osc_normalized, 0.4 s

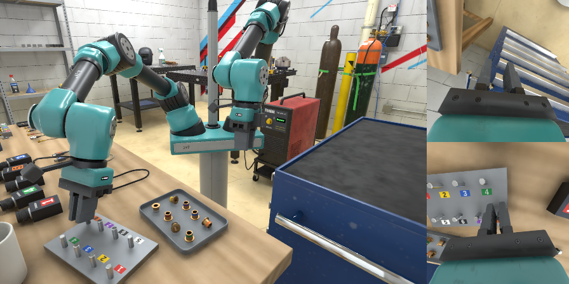R 804 -420 922, 30 -20 -93, -56 -83 0, 9. L 651 -28 991, 14 -9 -99, -72 67 -16, 25. Camera 1264 -222 1250, -92 16 -37, 17 99 0

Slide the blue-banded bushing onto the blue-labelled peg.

[-0.016, -0.018, 0.000, 0.000, -0.005, 0.006, 0.43, 0.000, 0.000, 0.000, 0.000, 0.000, 0.000, 0.46]
